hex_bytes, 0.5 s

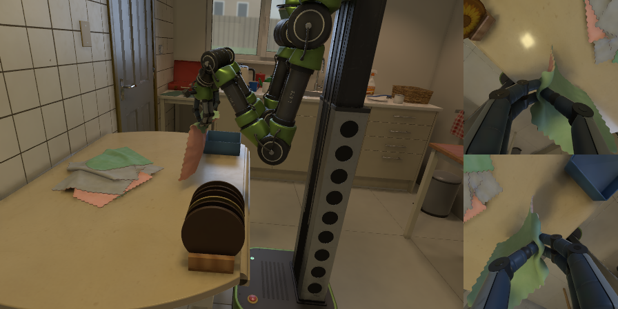R -81 281 1230, 1 100 0, 75 -1 66, 0, tips 0 -9 146, 12 5 147, -12 5 147. L -93 281 1028, 1 100 0, -66 1 75, 0, tips 0 7 143, 12 -8 145, -12 -8 145. Base. Camera 1342, 2 36 93, 100 -6 0

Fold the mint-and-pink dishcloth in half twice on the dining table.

7C48377DF80F80F800FFE8008008008008008008008008007C77C87E27F180F800FFF800800800800800800800800800591800800
